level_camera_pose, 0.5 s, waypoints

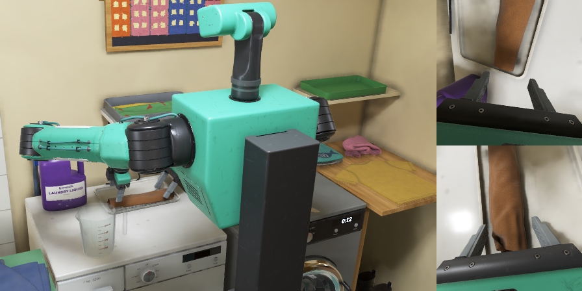R -177 955 1854, -51 81 -28, -48 0 88, 79. L -334 897 1719, -21 92 32, 43 38 -82, 70. Base. Camera 991, 2 38 93, 100 -5 0
R456739713449581472452500588079 L416724680479592532543538418070 B500500500

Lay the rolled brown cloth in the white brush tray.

R445739707449581472452500588079
